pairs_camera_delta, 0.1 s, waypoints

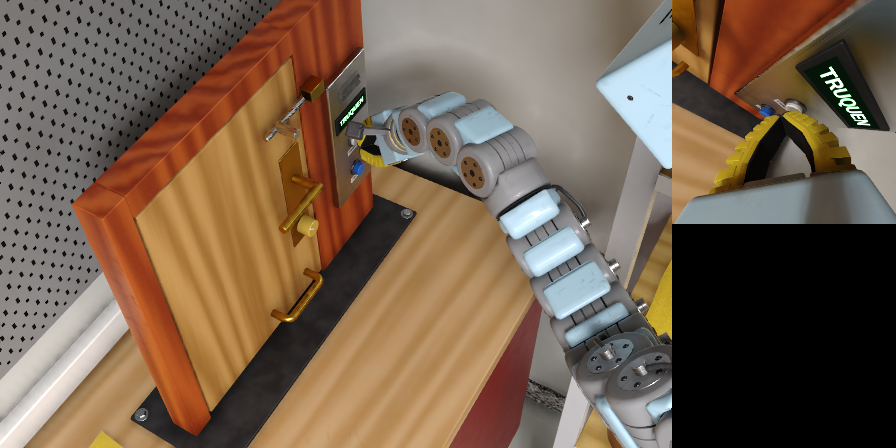R 50 -129 1462, -41 8 91, -27 -96 -4, 0. Camera 2206, -7 -63 -77

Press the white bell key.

position x=-2 y=-1 z=+0 rotation rx=+0.1 ry=-0.1 rz=+0.3 grip=+1
